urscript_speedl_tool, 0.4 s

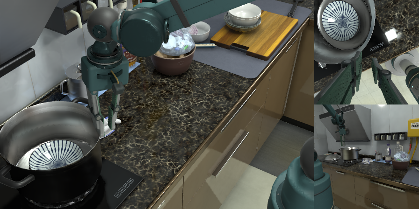R -153 803 924, -8 100 -4, 89 9 45, 25. Camera 1099, -1 62 78, 100 1 0

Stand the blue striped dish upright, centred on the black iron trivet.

halt
